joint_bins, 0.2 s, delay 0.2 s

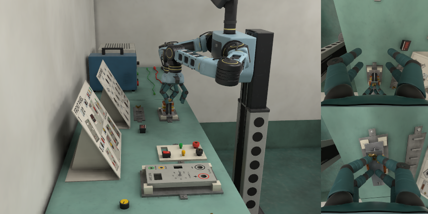R joints 76 14 -83 106 78 -96 99, 361 31 112, 0 1 -100, 99 -14 0, 8, tips 18 -12 130, 19 12 130, -19 9 129, -19 -9 129. L joints 76 70 -72 132 -90 97 61, 363 236 161, 0 0 -100, 100 -1 0, 55, tips 19 36 131, 19 -35 131, -19 -35 131, -19 36 131. Torso joints 727. Base. Camera 582 1778 635, -9 -95 -31, -100 10 1

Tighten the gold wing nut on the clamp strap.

128 127 127 129 128 128 159 0 128 128 128 128 128 128 128 128 128 128 128 128 128 128 128 128 128 128 128 128 128 128 128 128 128 128 128 128 128 128 128 128 128 128 128 128
